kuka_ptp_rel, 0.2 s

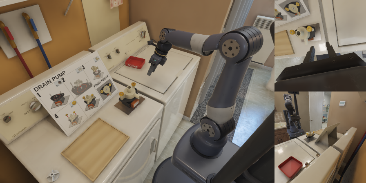R joints 16 14 88 16 68 149, 482 -58 205, 25 20 -95, 20 -97 -15, 41. Torso joints 511. Camera 42 553 757, 49 -54 -69, -75 -67 0

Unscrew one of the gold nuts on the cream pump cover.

PTP_REL {A1 -8.31, A2 7.94, A3 -10.30, A4 -8.12, A5 6.33, A6 8.82}
